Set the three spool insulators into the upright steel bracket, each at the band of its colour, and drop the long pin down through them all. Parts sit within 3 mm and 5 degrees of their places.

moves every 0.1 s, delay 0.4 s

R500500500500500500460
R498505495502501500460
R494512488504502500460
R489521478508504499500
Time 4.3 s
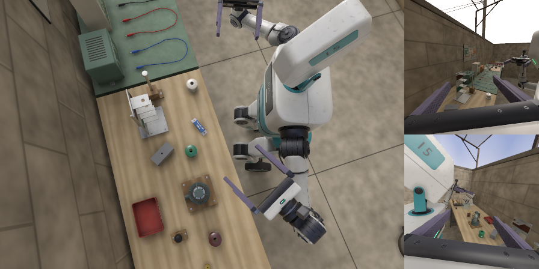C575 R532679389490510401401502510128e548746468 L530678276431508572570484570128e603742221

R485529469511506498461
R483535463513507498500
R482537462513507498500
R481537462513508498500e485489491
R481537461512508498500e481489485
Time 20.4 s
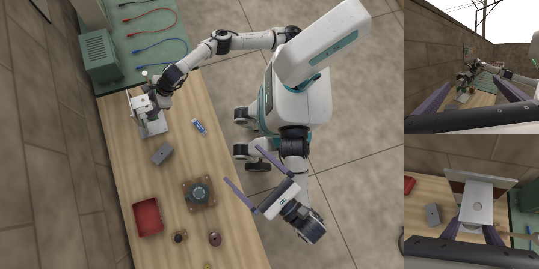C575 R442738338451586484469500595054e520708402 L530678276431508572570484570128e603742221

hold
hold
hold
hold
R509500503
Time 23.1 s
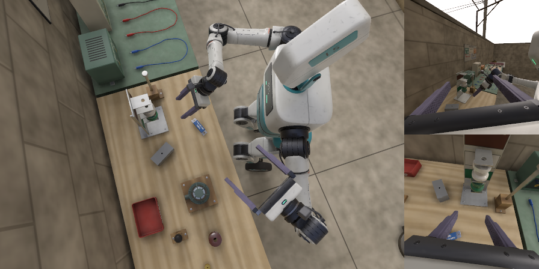C575 R476749345444581484473500596082e519725425 L532678274429508570569484571128e604742221

B491499563
B490499569
R501500499 L501500500 B489500573
B489500577
B488499579
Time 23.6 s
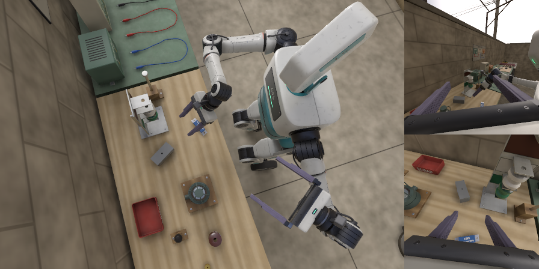C575 R484749322447581474457500590082e512725410 L550678263418508557555484582128e628742223

B488499580
B488499579
B489499578
B489499575
B490499571
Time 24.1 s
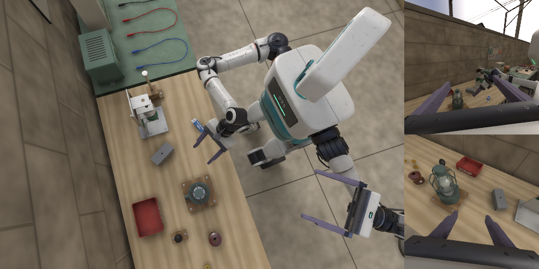C575 R504749289457581461433500574082e506725382 L585678251405508532530484594128e670742235

B490499565
R499500500 B491500559
B492500552
B494500543
B495500534
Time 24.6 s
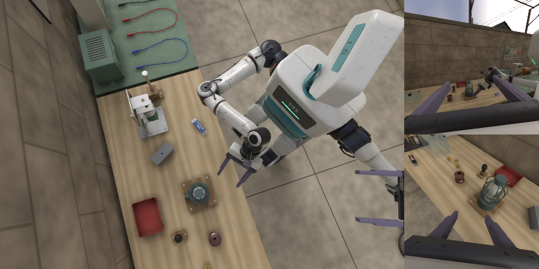C575 R532749264470581450415500552082e508724353 L620678250400508504502484599128e707742259

R499500501 L498500500 B497500524
B498500514
L498500499
R499500500
hold
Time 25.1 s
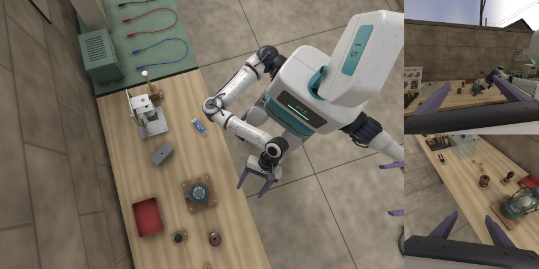C575 R551749253478581446407500537082e513724335 L641678255401508487486484598128e727742280

hold
hold
R494501493499500501500
R488503485497500501500
R481505477496500502500
R475507470495501502500
